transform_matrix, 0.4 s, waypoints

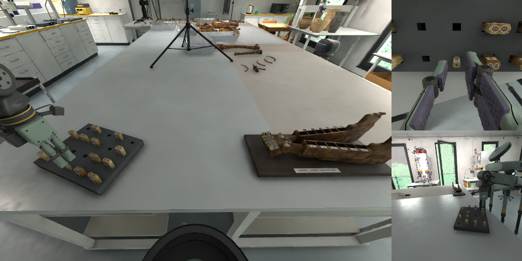R 511 412 89, 0 0 -100, -36 -93 0, 26. Base. Head -1 43. Camera 239 -1 450, 73 -1 -68, -1 -100 0
matrix: 0.932 -0.363 -0.005 0.511 -0.363 -0.932 -0.001 0.412 -0.004 0.003 -1.000 0.089; gripper: 0.026
base: 0.000 0.000 0.000
head: -0.009 0.750

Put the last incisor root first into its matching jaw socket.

matrix: 0.935 -0.355 0.004 0.512 -0.355 -0.935 0.000 0.411 0.004 -0.002 -1.000 0.057
